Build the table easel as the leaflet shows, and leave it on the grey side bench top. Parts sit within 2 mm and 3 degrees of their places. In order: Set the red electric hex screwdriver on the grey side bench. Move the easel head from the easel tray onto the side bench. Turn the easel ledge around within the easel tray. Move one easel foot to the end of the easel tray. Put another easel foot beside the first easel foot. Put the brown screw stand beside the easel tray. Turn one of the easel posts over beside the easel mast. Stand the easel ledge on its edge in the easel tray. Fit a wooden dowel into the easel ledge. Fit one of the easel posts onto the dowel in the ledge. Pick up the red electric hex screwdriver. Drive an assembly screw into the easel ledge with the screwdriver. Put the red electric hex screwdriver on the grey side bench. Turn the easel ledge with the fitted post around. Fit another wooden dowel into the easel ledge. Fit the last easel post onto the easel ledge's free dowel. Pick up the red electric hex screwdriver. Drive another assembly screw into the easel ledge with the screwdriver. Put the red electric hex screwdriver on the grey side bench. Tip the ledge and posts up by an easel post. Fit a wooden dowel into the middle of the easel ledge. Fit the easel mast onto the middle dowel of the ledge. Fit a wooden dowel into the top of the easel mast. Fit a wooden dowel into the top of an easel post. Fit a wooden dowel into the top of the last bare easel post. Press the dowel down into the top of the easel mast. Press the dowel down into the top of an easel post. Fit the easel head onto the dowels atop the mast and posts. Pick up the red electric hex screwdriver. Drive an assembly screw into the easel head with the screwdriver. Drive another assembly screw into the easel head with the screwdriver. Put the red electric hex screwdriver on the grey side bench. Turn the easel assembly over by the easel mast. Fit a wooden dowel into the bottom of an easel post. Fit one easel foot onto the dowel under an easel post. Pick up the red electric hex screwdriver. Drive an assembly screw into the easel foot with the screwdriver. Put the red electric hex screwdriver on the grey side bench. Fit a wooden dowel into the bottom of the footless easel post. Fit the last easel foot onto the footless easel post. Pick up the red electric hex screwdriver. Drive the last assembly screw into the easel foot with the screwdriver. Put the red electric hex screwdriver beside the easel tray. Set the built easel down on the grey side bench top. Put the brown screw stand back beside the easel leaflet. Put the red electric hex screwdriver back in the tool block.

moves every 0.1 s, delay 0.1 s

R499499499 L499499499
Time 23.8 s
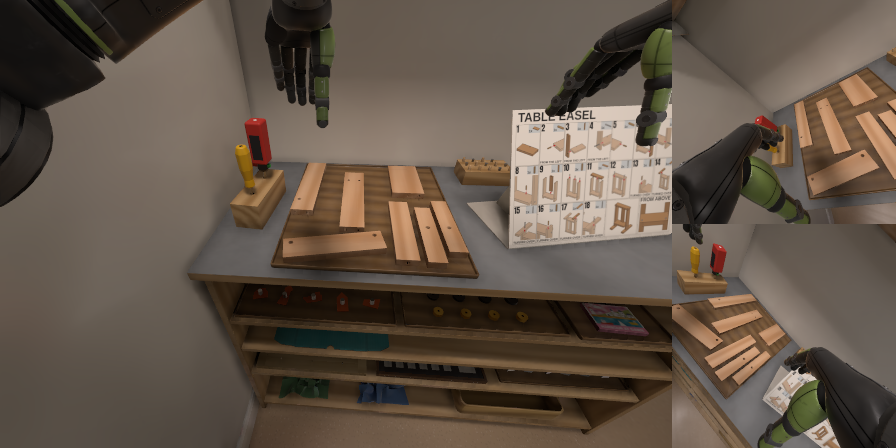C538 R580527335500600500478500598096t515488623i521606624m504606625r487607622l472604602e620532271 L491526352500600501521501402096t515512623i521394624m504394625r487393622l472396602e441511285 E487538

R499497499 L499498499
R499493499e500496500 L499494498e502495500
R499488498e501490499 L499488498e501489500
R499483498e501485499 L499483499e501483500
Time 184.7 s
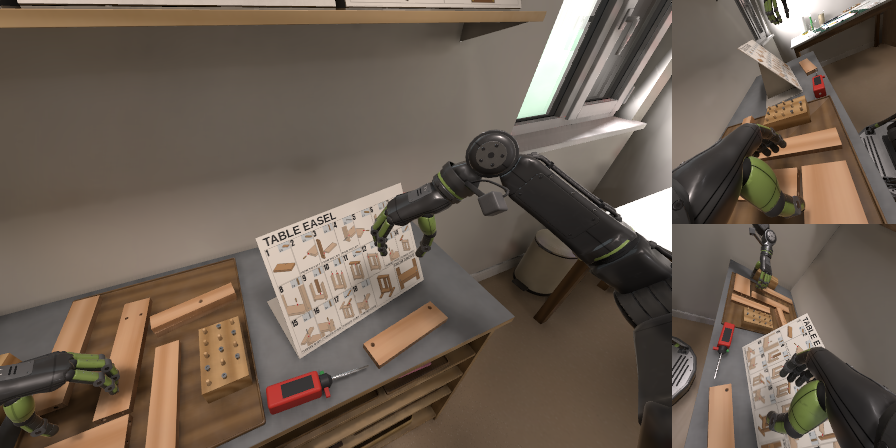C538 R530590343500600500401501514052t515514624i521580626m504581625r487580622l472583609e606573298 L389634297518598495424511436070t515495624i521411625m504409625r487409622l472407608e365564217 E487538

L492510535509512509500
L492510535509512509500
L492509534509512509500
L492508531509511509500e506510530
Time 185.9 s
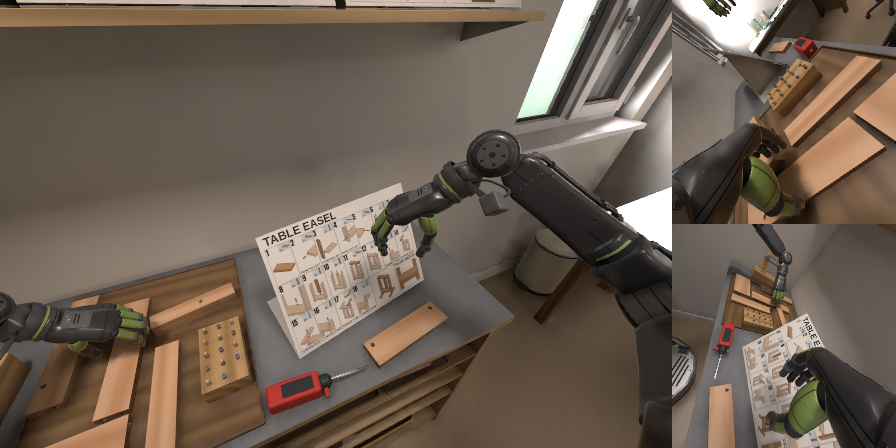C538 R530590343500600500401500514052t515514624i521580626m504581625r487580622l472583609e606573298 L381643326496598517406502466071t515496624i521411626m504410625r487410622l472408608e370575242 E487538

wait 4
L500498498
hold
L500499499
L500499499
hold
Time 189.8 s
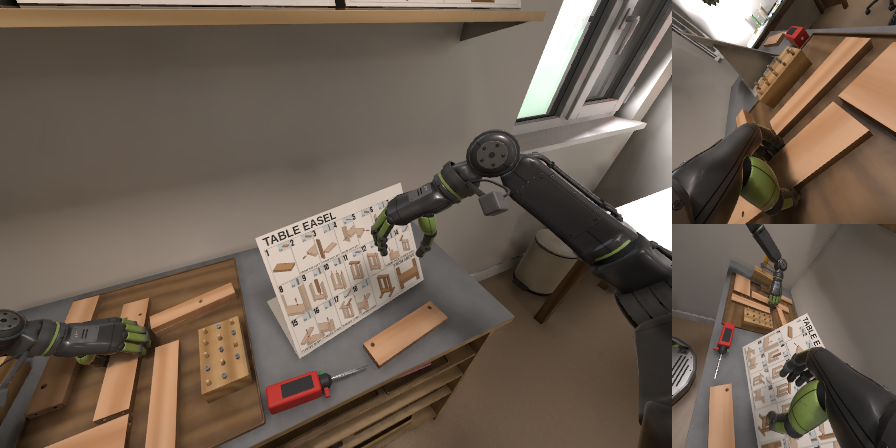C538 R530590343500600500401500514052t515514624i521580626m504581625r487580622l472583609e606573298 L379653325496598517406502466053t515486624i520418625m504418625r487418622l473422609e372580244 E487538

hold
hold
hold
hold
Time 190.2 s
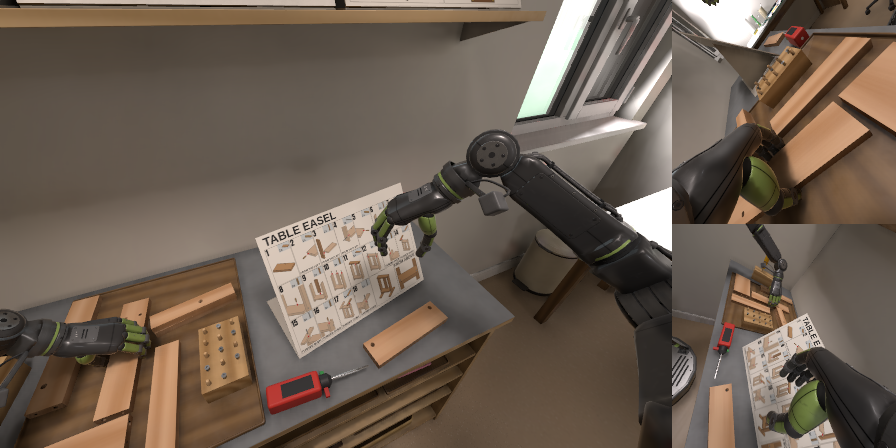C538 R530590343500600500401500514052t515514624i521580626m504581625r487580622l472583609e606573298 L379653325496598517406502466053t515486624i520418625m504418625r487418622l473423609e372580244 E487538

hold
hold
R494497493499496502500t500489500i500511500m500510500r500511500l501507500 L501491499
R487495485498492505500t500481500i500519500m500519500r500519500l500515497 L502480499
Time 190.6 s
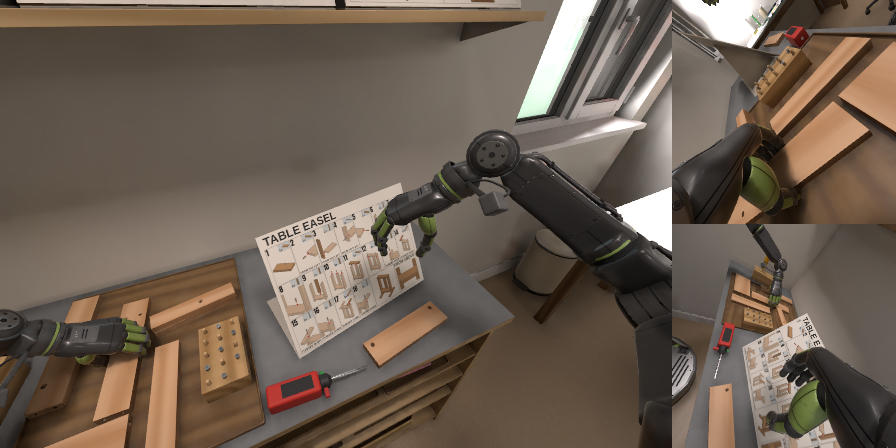C538 R530590343500600500401500513053t515513624i521581626m504581625r487581622l472583609e605573298 L379653325496598517406502466053t515486624i520418625m504418625r487418621l473423609e371579243 E487538

R482494480497488507500 L503470499503500502500t503450481
R479493476497486508500l499508497 L508465498507501504500
R478493475496485508500l500504498 L514465498511502506500e490480478
R477493475496485509500l500502499 L519467497514504508500
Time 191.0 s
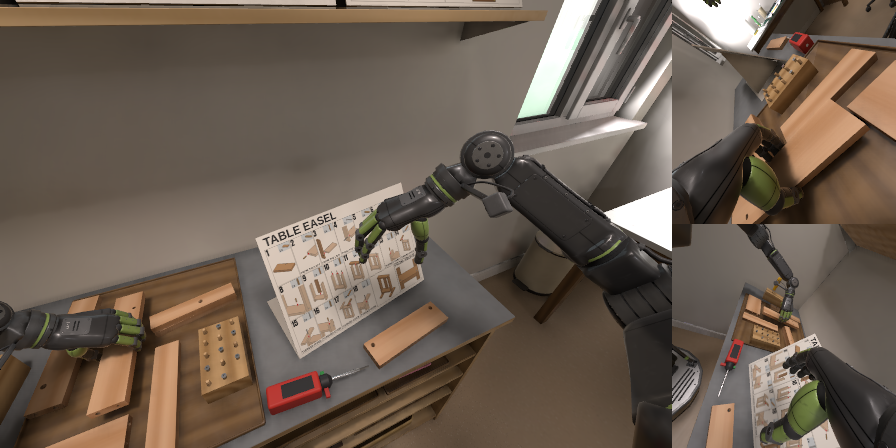C538 R521587334490599494401490495089t515495624i521599626m504599625r487599622l472598606e602576300 L382641324492597524406500467053t517486624i520418625m504418625r487419621l473423609e368572235 E487538

R477493476496485509500 L520469497516505508500t501450481
R477493475496485509500 L521470497516505509500
R477494476496485509500 L521471497516504509500
R477494476496485509500 L521471497516505509500
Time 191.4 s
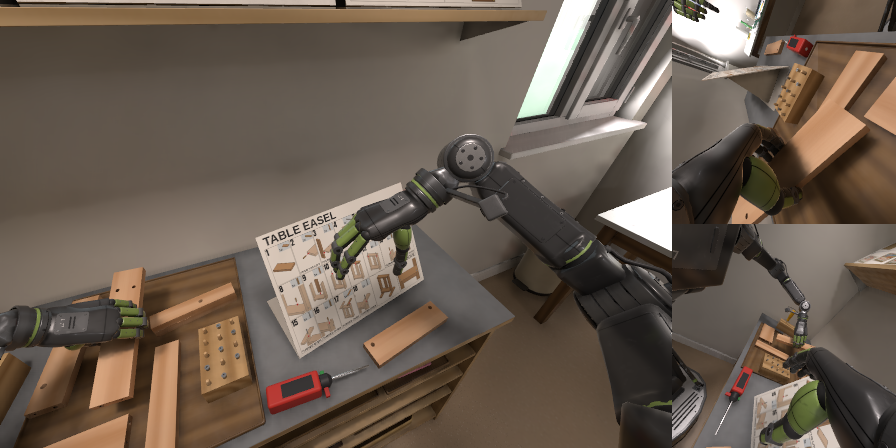C538 R510584323480597485407476473090t515494624i521599626m504599625r487599622l472599605e595581304 L390628324482587546404494473053t516486624i520418625m504418625r487419621l473423609e365566225 E487538

R477494476496486508500 L520473496515505509500
R477493475496486508500 L521476496515504509500
R478494476496486509500e478508508 L521478497516504509500t500450481
R480494479496487508500 L521480496516505509500
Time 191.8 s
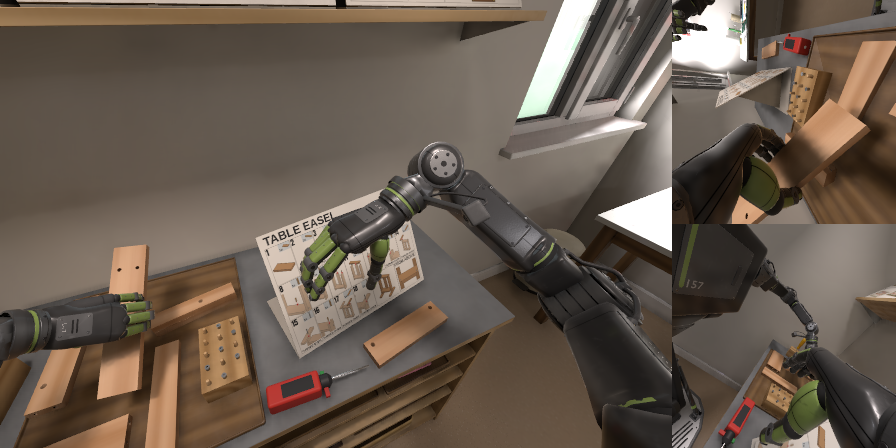C538 R499581312472593474419463455090t515494624i521599626m504599625r487599622l472599605e586585308 L398617324475571566404487476053t516486624i520418625m504418625r487419621l473423609e365563218 E487538

R484495483497489506500 L522483496516505509500
R488497487498492505500 L522485496516505509500
R493498491498495503500 L522487496516505509500
R497498495499497502500 L522488496516505509500
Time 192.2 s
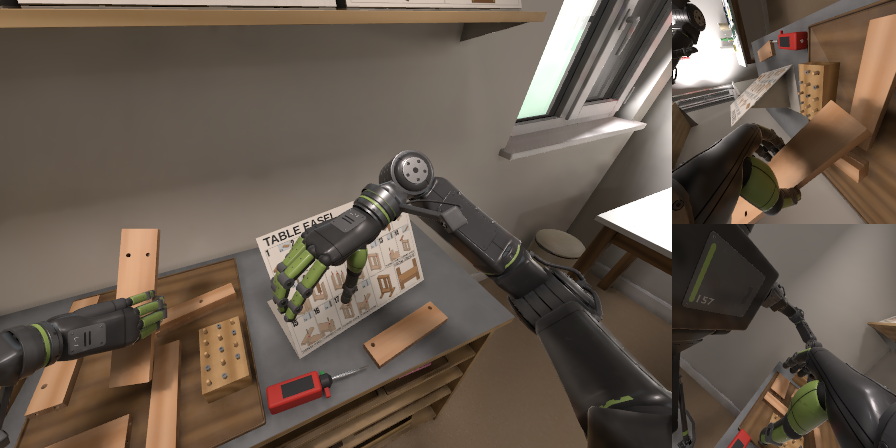C538 R492580305469589466430454445090t515494624i521599626m504599625r487599622l472599605e579588310 L407610323472549583404480479053t514486624i520418625m504418625r487418621l473423609e365562214 E487538

R500498497 L522491495515505509500
L520493495514504509500
L520494496515504509500
L520495496516504509500
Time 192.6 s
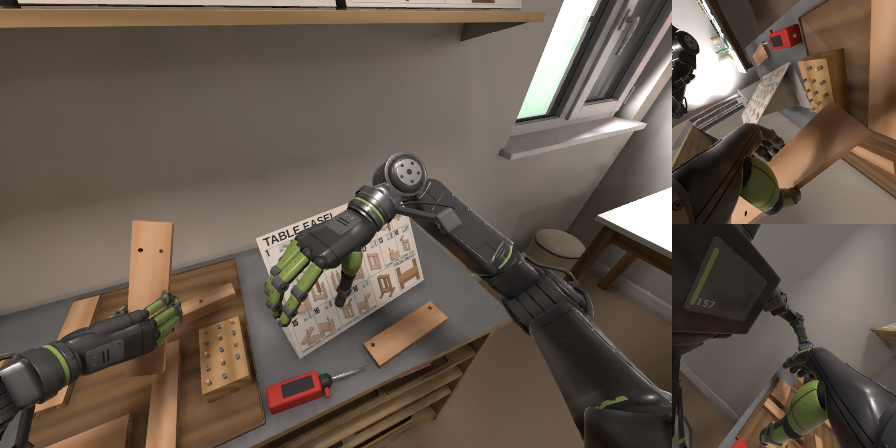C538 R491580305468588465431453444090t515494624i521599626m504599625r487599622l472599605e578588310 L416606321473526593406472480053t514486624i520418625m504418625r487418621l473423609e365565214 E487538

L520496496516504509500
L521496496516505510500
L522496496516505510500
L522497496516504510500
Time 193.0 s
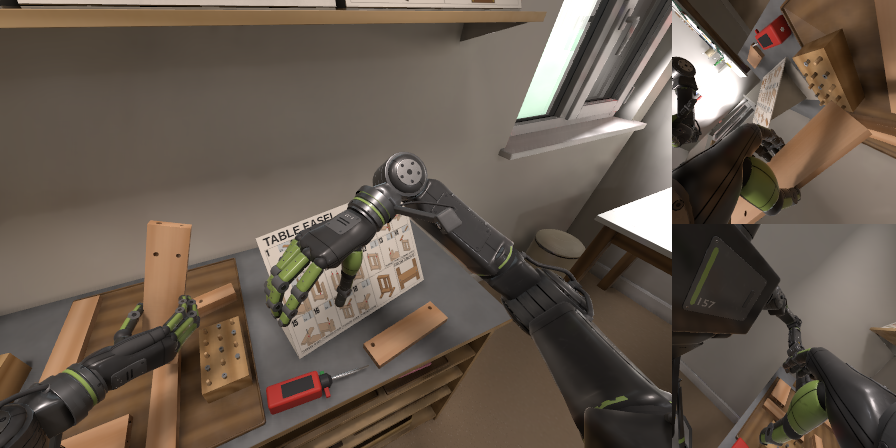C538 R491580305468588465431453444090t515494624i521599626m504599625r487599622l472599605e579588310 L425604320478500597409464479053t514486624i520418625m504418625r487418621l473423609e366573215 E487538

L521497496516504510500
L521498496517505510500
L521498496516505509500
L522497496516505509500
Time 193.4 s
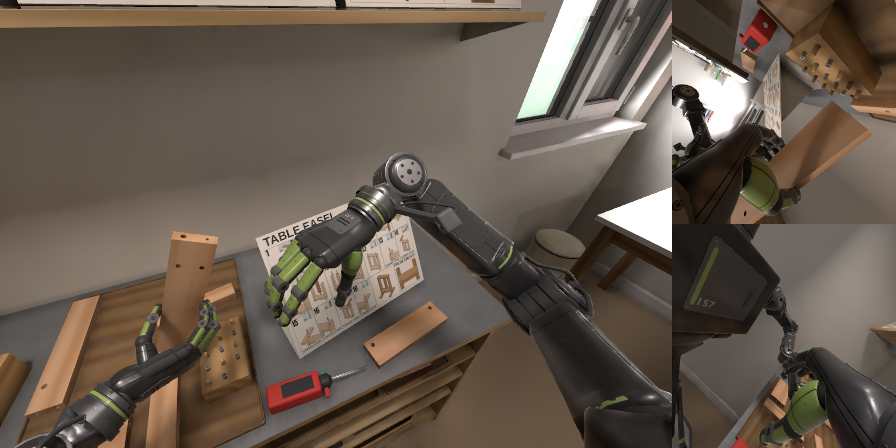C538 R491580305468588465431453444090t515494624i521599626m504599625r487599622l472599605e578588310 L434602319486473595413457475053t514486624i520418625m504418625r487418621l473423609e369583217 E487538

L521497497516504510500
L521498497516504510500e508519507
L521497497516505510500
L521496497516505510500
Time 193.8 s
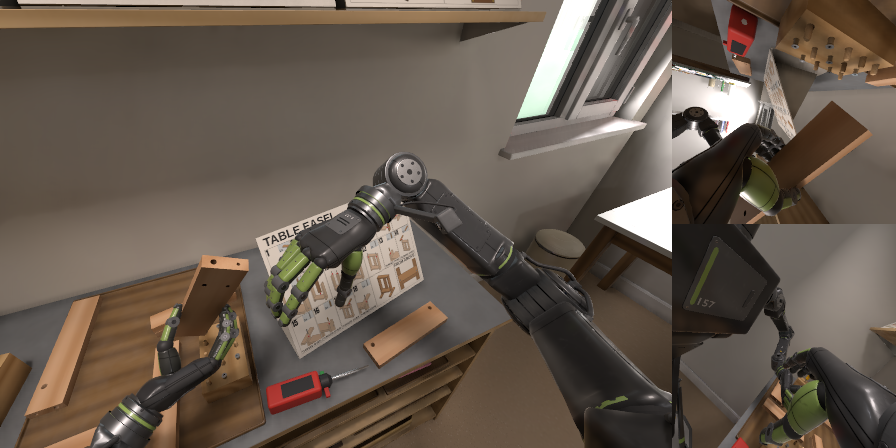C538 R491580305468588465431453444090t515494624i521599626m504599625r487599622l472599605e578588310 L443601317497450587418452470053t514486624i520418625m504418625r487418621l473423609e373592219 E487538

L521497497516505509500
L521497497516505509500
L522495497516505510500
R499502500l495500501 L523493497517505510500
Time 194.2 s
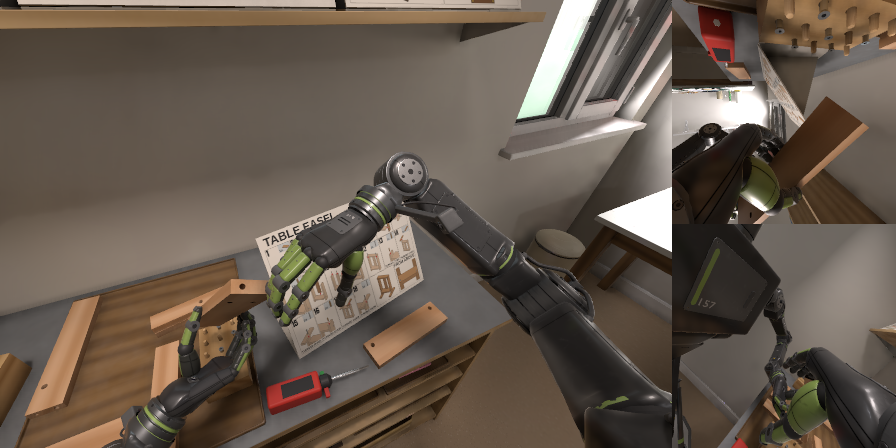C538 R492579305467588465432453444090t515494624i521599626m504599625r488600622l477600604e579588310 L452600316511432572422449464053t516486624i521417625m505418625r488423621l473423609e376598223 E487538

Rl494499501 L523492498517505510500i500532493m500517496r500503501
Rl493498502 L523491498517504510500r500505500
Rr498499500 L523491498517504510500m500516496r500505499
Rl492497502 L523491498517504511500t495450481r499500500
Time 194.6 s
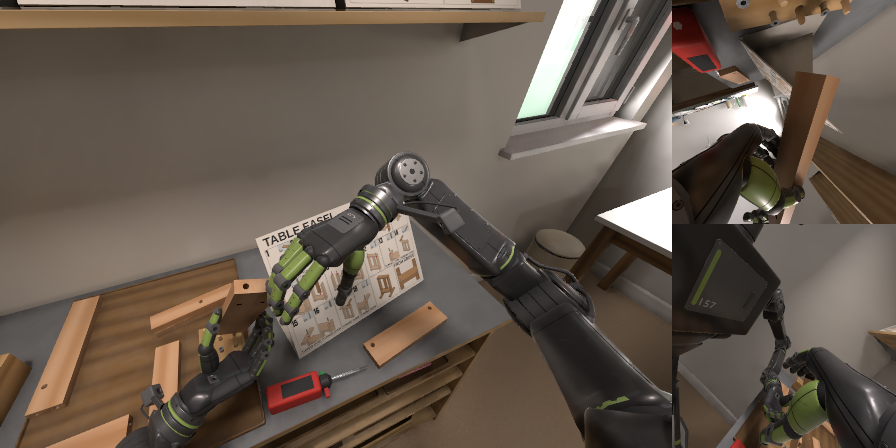C538 R492579305466588465433452444090t515494624i521599626m504599625r489600621l477602603e579589310 L461599314525419553426449456054t521487624i521416625m504419625r488428621l473423609e379602230 E487538

Rl491497502 L523490498517504511500t492449481m500514497r500496501
Rl490498502 L524489498517504511500
Rl490497502 L521489498515504510500t494452481i499535492r500499500
Rl490497502 L519490499513503510500t498455483r500504499
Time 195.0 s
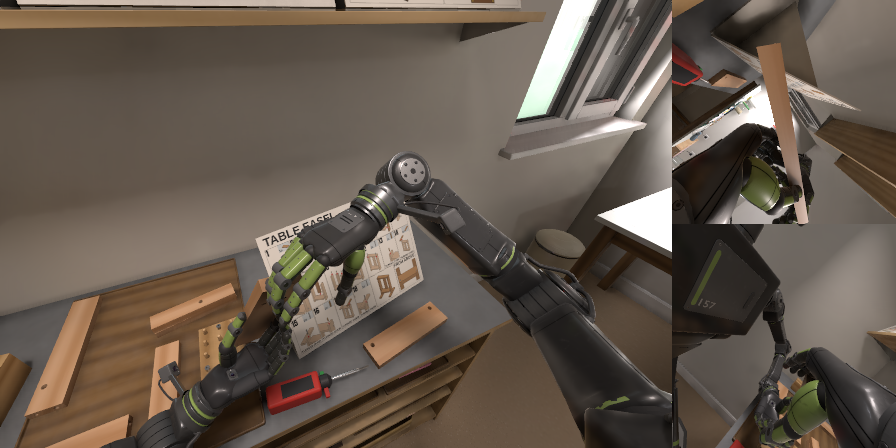C538 R492579305466587465433451444090t515494624i521599626m504599625r487600621l475601604e579589310 L470598313539413530429451449047t513483624i522412625m504432623r488426621l473423609e382604237 E487538

L515491501509502508500t511453480i498535492m500504499r500506499l500502500
Rr501500500l502500500 L507497500505501505500t508487495i499512497m500511498r500506499l500512500
Rl505501499 L503499499503500503500t503524515i500490506m500499503r500503501l500505500
Rl505501499 Lt502524514i500491505m500499503r500503501l500505500
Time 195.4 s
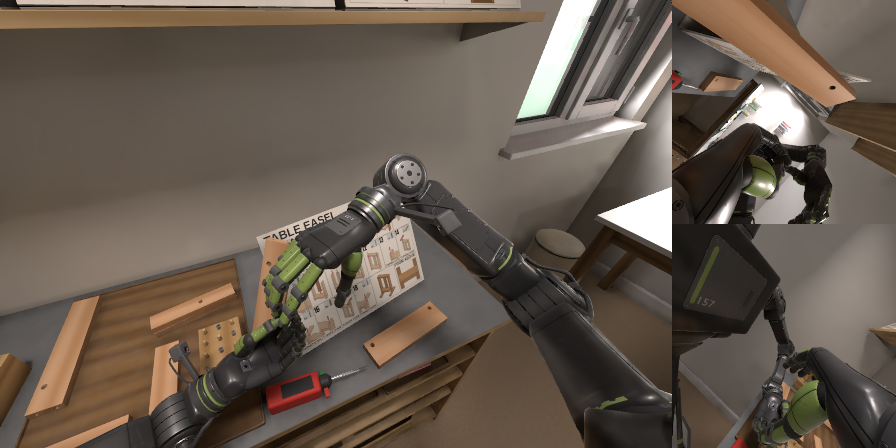C538 R491580305468588465431453444090t515494624i521599626m504599625r487600621l468598606e578589310 L475595312547413518432452444000t513442611i521445621m504437623r488432620l472430609e383604241 E487538

Lt503519512i500495504m500502502r500503501l500505500
Lt501504503i500501501r500504500l500505500
Lt500497501i500505500m500505500r500505500l500505500
Lt500495500i500506500m500506500r500505500l500505500
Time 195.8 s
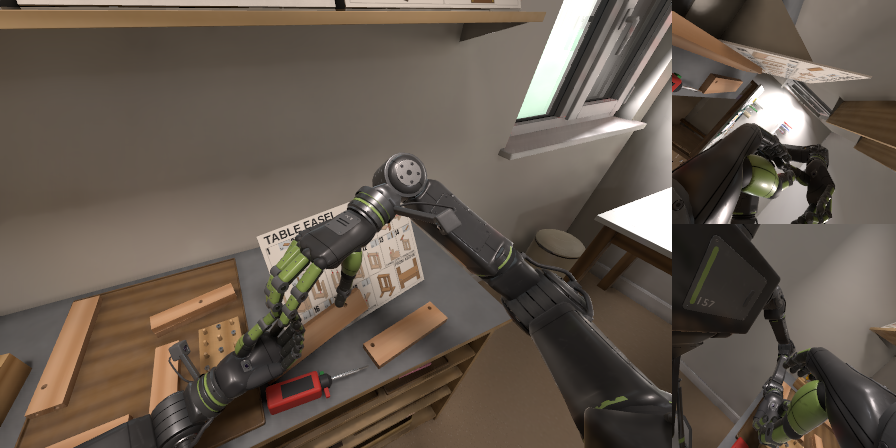C538 R491580305468588465431453444090t515494624i521599626m504599625r488600621l473596607e578588310 L476595312548414517433452444008t515462624i521439626m504438626r488436621l472435609e383604241 E487538

Lt500496500i500505500m500505500r500505500l500505500
Lt500497500i500506500m500506500r500505500l500505500
Lt500498500i500506500m500506500r500505500l500505500 B499498501
Lt500496499i500504499m500502499r500507500l500507500 B494489506
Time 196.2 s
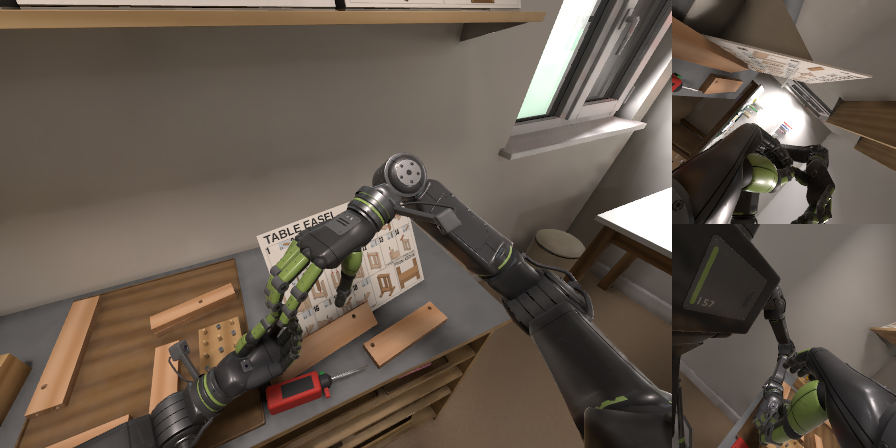C538 R491580305468588465431453444090t515494624i521599626m504599625r488600621l473596607e578588310 L476595312548414517433452444000t515458625i521446626m504446626r488443622l472441609e384604241 E487538

Lt503476490i499513494m500506497l500505500 B487475513
Lt504469485i499517492m501508496 B482463519
Lt504476489i499512494m501506498 B479457522
Lt503489495i501505497m500502499 B479458521
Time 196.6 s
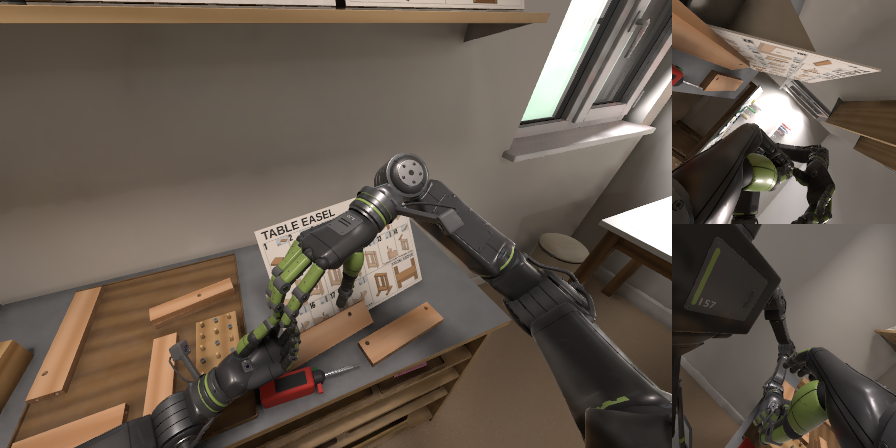C538 R493580304469588465431453444090t515494624i521599626m504599625r488600621l473596607e583589309 L477595312548414517433452444000t512456624i518450625m504449625r488449622l472447609e388604239 E487538

Lt503495498i503503499m499500500 B483467517
Lt501499499i502502499m499500500 B491481510
hold
hold
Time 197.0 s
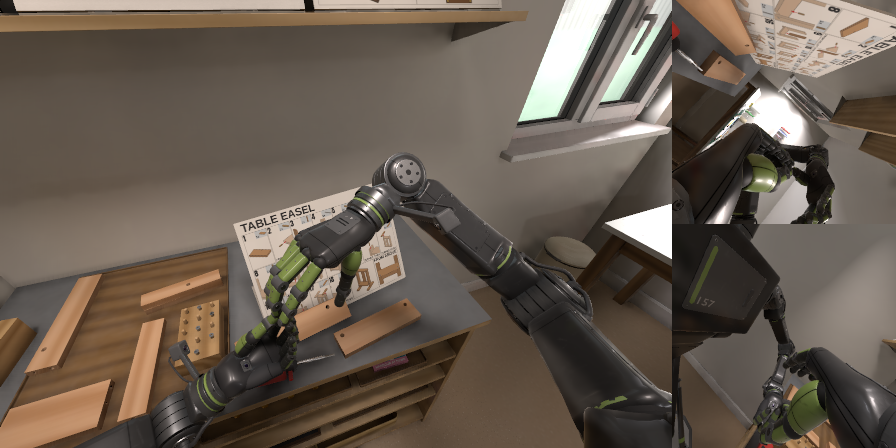C538 R490580305468588465432453444090t515494624i521599626m504599625r488600621l473596607e574588312 L474595312548414517433451444000t514456624i522447626m503448625r488449622l472447609e380603242 E487538

hold
Lm501501500
hold
hold
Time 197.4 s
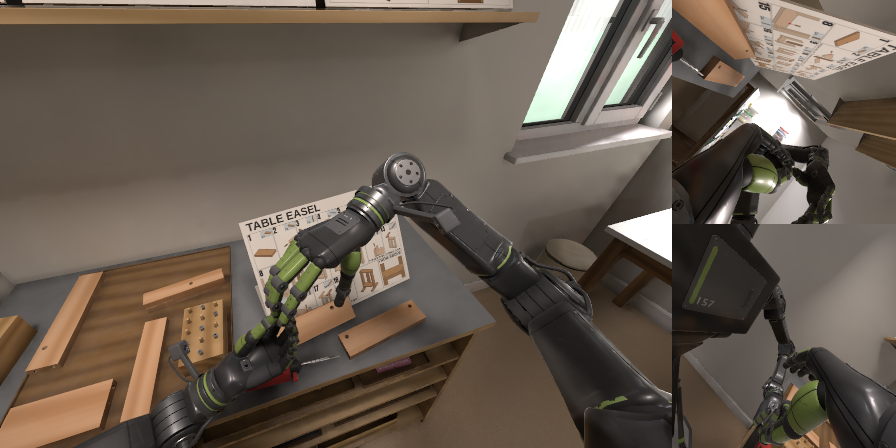C538 R492580305469588465431453444090t515494624i521599626m504599625r488600621l473596607e579588310 L476595312547414517433452444000t514456623i522447626m504448625r488449622l472447609e384604241 E487538

hold
hold
hold
L500499499
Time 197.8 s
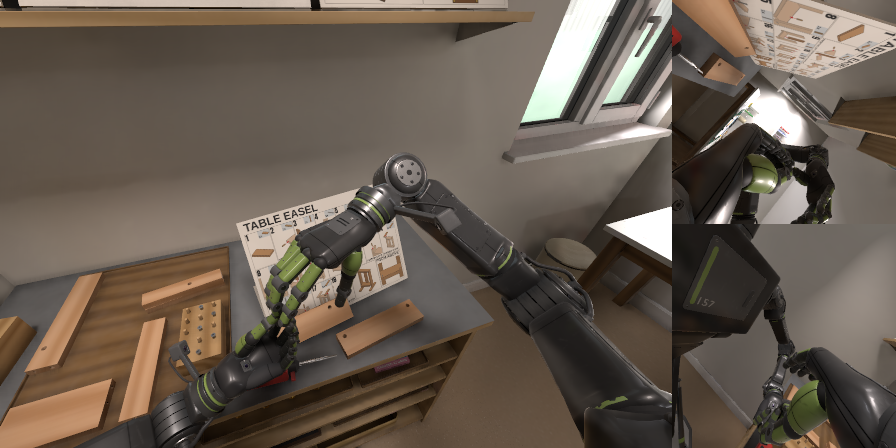C538 R491580305468588465431453444090t515494624i521599626m504599625r488600621l473596607e578589310 L476595312548414517433452444000t514456624i522447626m504448625r488449622l472447609e383604241 E487538

R506500501501502499500 L501497499498501498500t501501500i500499500m500497500r499497501l499497501
R514501506502507497500 L501495501494503494500t500517502i500485502m500485501r499483502l497484503
R522502510502511494500 L500493502490505490500t500534502i502470502m500468501r500472501l498472502
R529503514503514493500 L500492503488506488500t500536500i499470500m500468500r500472500l501470498
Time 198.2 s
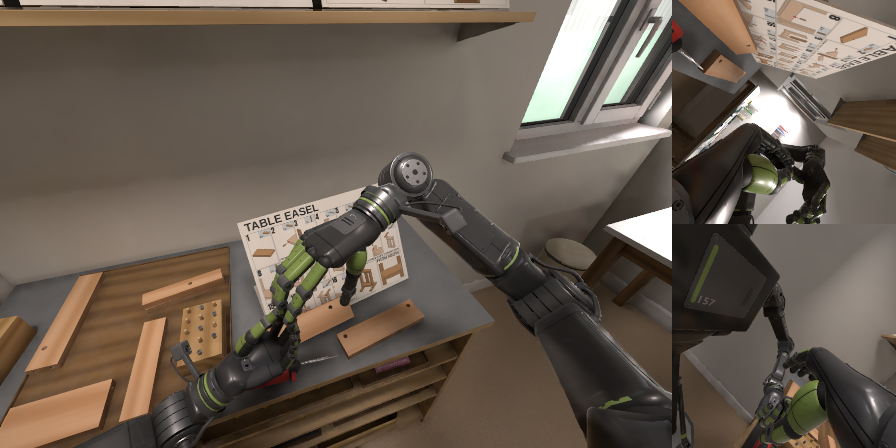C538 R495581307469590469426457449090t515494624i521599626m504599625r488600621l473596607e585587308 L475594313543412521428453449013t514466625i522438627m504438626r487438623l470436612e384604242 E487538

R532504516504516492500 L500492503488507488500i499478498r501483499l503482497
R532504516503516491500 L499492504488507488500i498490498r500488498l502490497
R531504516503516491500 L499492504488506488500t501503500
R531505516504516491500 L499492503487506487500r500496499
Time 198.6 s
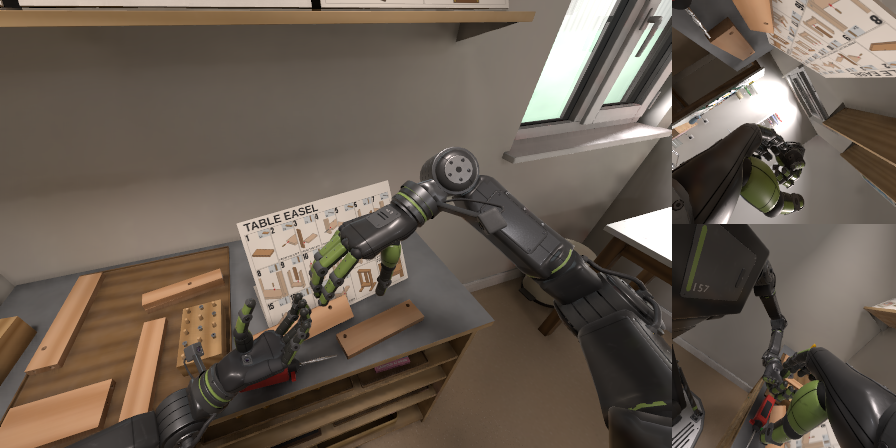C538 R509583315475594479411469467090t515494624i521599626m504599625r488600621l473596607e598582301 L474591315530411535416459466070t514496624i521411626m504411626r487413622l472411609e383603244 E487538

R531504516504516491500 L500492503487506487500
R531504516504516491500 L500494503488506488500t500499500
R531504516503516491500 L500495504488506488500
R531504516503516491500 L500495504487506488500
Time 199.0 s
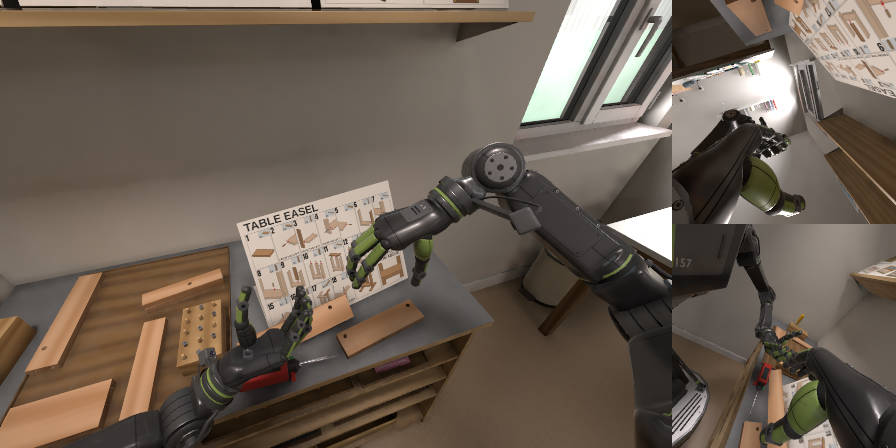C538 R523586323484598490402483489090t515494624i521599626m504599625r488600621l473596607e608577293 L474589318517415550406470481070t515496625i521410626m504411626r487410621l472409609e384603245 E487538

R529504515504515492500e518485483 L501496504487506488500
R528504515504515492500 L501498505487505488500
R525504514503514492500 L501499505487505488500
R519503510502510494500 L501499505487505488500
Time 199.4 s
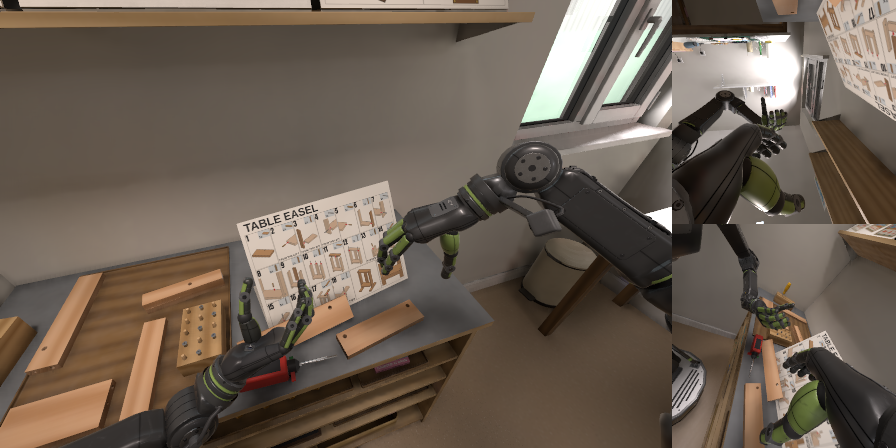C538 R536588330494600497401495512090t515494624i521599626m504599625r488600621l473596607e615571286 L474588321507425565401485494070t515495625i521410626m504411626r487410621l472409609e385604245 E487538

R513502507502507496500 L502499505487505488500
R508500504502505497500 L502501505487506488500
R504499501 L502502505487505488500
L502502506487505488500
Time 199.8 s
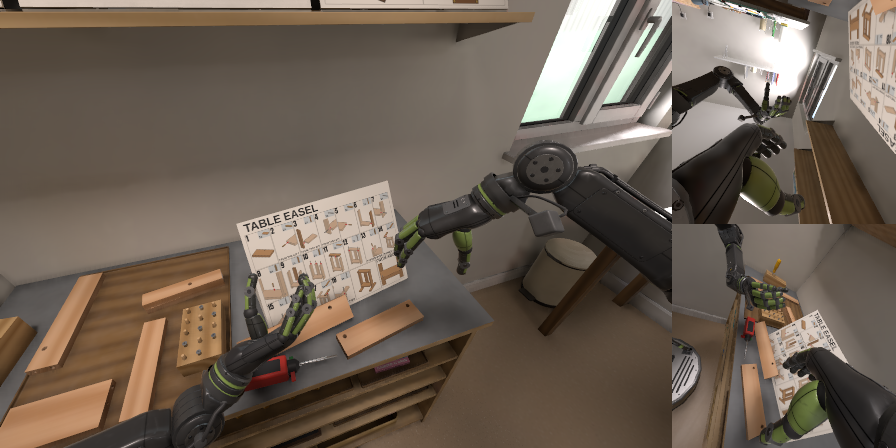C538 R542589334500600500402500522090t515494624i521599626m504599625r488600621l473596607e617570284 L475589325501439579400503504070t515495625i521410626m504411626r487410621l472409609e387606246 E487538

L502503505487505488500
L503504505487504488500
L503504505486503488500
L503504505486503488500
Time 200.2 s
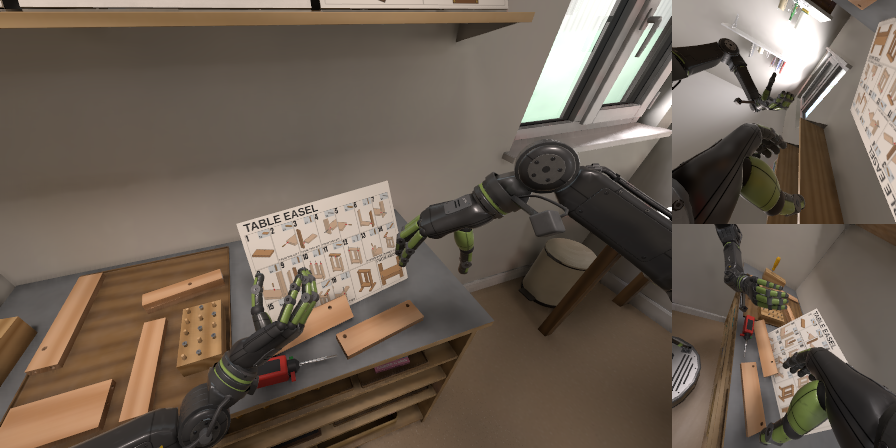C538 R542589334500600500402500522090t515494624i521599626m504599625r488600621l473596607e617570284 L476592328497457590403523508070t515495625i521410626m504411626r487410621l472409609e389608247 E487538

L504505505486504488500
L504507505486503488500
L503508504486502488500
L504508504486502488500
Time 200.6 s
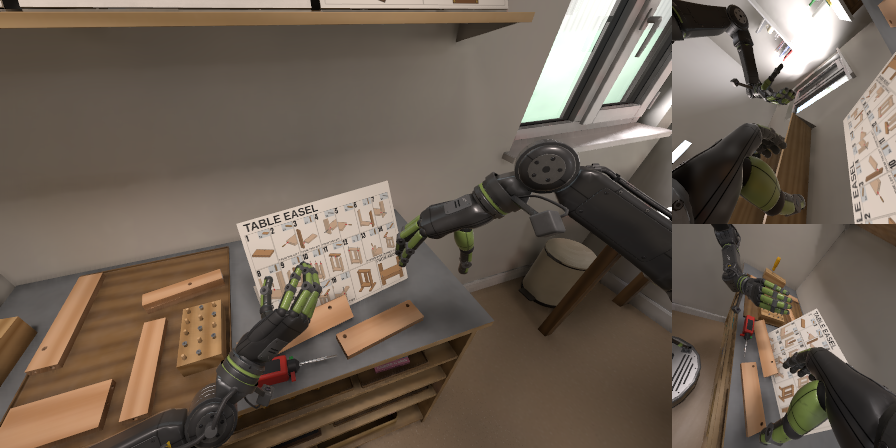C538 R542589334500600500402500522090t515494624i521599626m504599625r488600621l473596607e617570284 L478596331495478597409541505070t515495625i521410626m504411626r487410621l472409609e392611246 E487538

L504508504486502488500
L504509504486502488500
L505509504486501488500e507505504
L504510504486500488500e507505505
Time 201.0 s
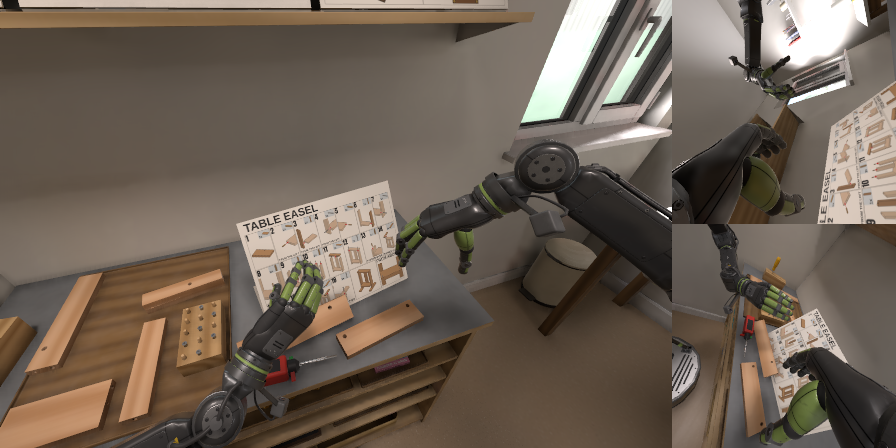C538 R542589334500600500402500522090t515494624i521599626m504599625r488600621l473596607e617570284 L480601334496500600418557497070t515495625i521410626m504411626r487410621l472409609e395614247 E487538

L504510504486500488500e508505503
L504511504486499488500e509506502
L504512503486498488500e509506503
L504513502486498488500e510506503
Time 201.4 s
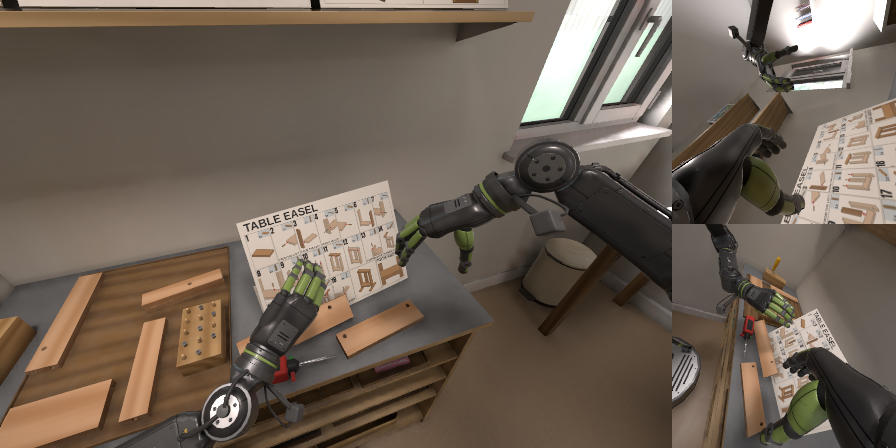C538 R542589334500600500402500522090t515494624i521599626m504599625r488600621l473596607e617570284 L482607336498523597430569482070t515495625i521410626m504411626r487410621l472409609e399616248 E487538

L503512502487497488500e510506502
L503513502487496488500
L503514501486495488500
L503513501486495488500
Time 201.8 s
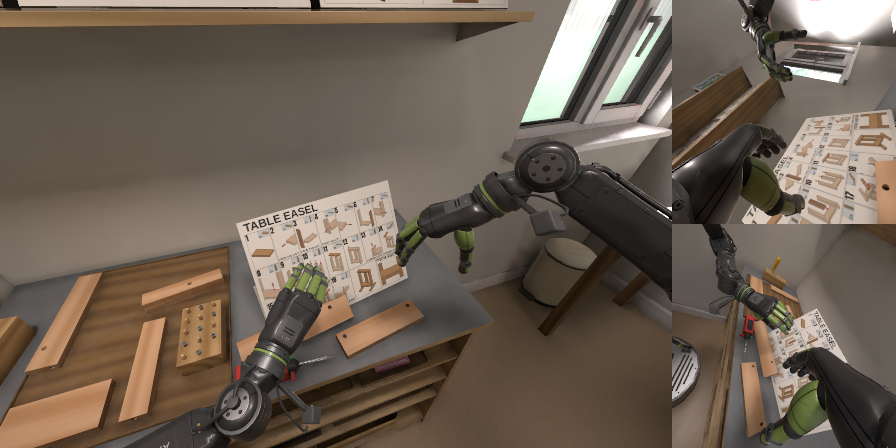C538 R542589334500600500402500522090t515494624i521599626m504599625r488600621l473596607e617570284 L484614337499543590444575464070t515495625i521410626m504411626r487410621l472409609e404619249 E487538

L502513501487494489500
L501514501488492489500
L501514500488491489500
L500514499489490489500e517509499
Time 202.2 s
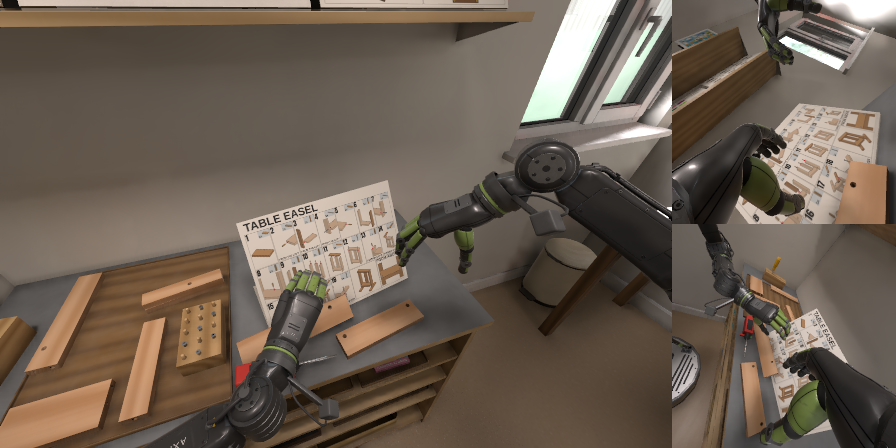C538 R542589334500600500402500522090t515494624i521599626m504599625r488600621l473596607e617570284 L485621337499560580462574444070t515495625i521410626m504411626r487410621l472409609e411624248 E487538

L498512499490489489500
L497512499491488490500
L497512498492487490500
L497511498493485491500
